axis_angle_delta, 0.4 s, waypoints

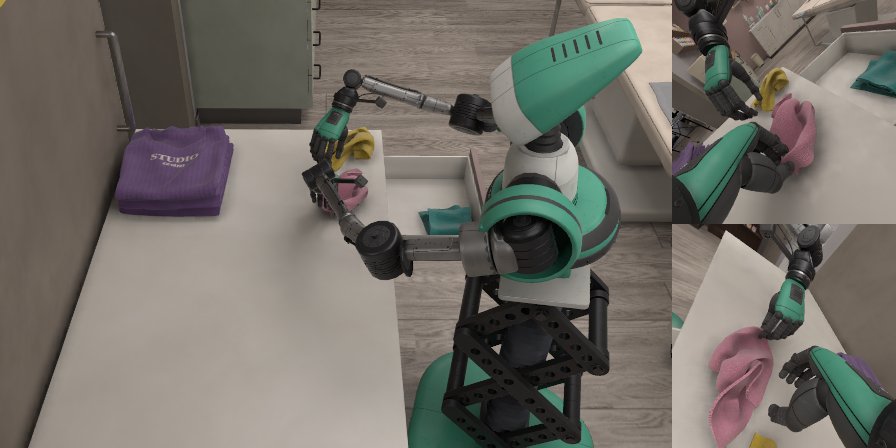R 562 -305 881, 4 8 -100, 28 96 9, 40, tips 15 19 125, 21 74 125, 4 74 126, -13 74 122, -28 77 109. L 529 -155 841, 1 -4 -100, -14 99 -4, 0, tips 20 -45 122, 22 -61 126, 4 -51 123, -12 -50 122, -28 -52 109. Base. Camera 134 1310 2139, 19 -72 -67, -97 -26 1

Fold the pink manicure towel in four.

right position: 0.8 0.6 0.1; rotation: -0.27 0.14 0.95 11.0; gripper: 4.0; thumb: 0.0 0.0 0.0; index: 0.0 0.0 0.0; middle: 0.0 0.0 0.0; ring: 0.0 0.0 0.0; little: 0.0 0.0 0.0
left position: 0.0 0.6 0.1; rotation: 0.65 0.72 0.25 0.1; thumb: 0.1 -3.1 -1.9; index: -0.3 2.7 -1.2; middle: 0.1 0.6 -0.3; ring: 0.0 0.0 0.0; little: 0.0 0.0 0.0
base: 0.0 0.0 0.0
